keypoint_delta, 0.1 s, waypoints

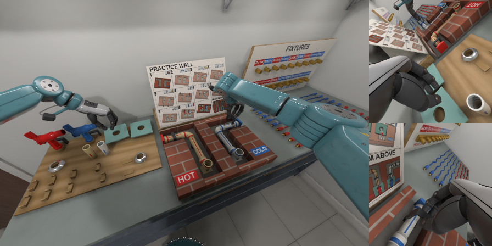R 244 404 487, -1 100 0, 91 0 41, 12, tips 15 32 125, 24 58 126, 6 60 126. L -339 387 388, 0 100 0, -93 0 -36, 11, tips 15 -34 124, 24 -60 125, 6 -60 125. Base. Head 0 43. Camera 510, 0 68 73, 100 0 0

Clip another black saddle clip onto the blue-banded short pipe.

R508510503510501507489501494t501509497i499495499m501498498 L500500500496501498504500501t500500500i500500500m500500499 B500500500
